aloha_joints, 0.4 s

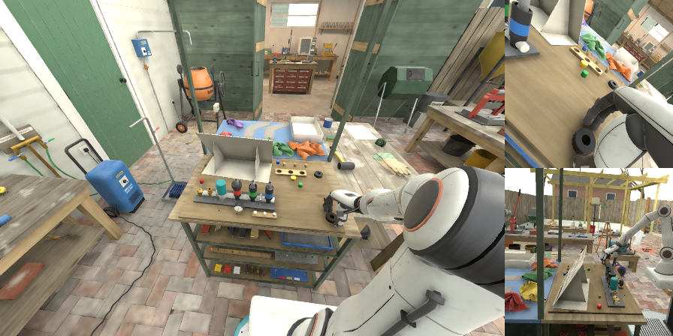R joints 31 7 130 57 31 -105, 528 -155 36, 2 0 -100, 98 18 2, 62, tips 21 25 177, 33 108 178, 9 108 178, -14 57 94, -30 55 84. Torso joints 455. Base. Head 6 40. Camera 26 165 712, 76 9 -64, 11 -99 0
[0.537, 0.130, 2.270, 0.997, 0.536, -1.833, 0.46, 0.021, 0.025, 0.177, 0.033, 0.108, 0.178, 0.009, 0.108, 0.178, -0.014, 0.057, 0.094, -0.030, 0.055, 0.084, 0.455, 0.000, 0.000, 0.000, 0.113, 0.692]

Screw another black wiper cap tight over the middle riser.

[0.537, 0.134, 2.270, 1.005, 0.534, -1.841, 0.33, 0.021, 0.033, 0.177, 0.033, 0.097, 0.178, 0.009, 0.099, 0.178, -0.014, 0.057, 0.093, -0.030, 0.055, 0.084, 0.455, 0.000, 0.000, 0.000, 0.112, 0.692]
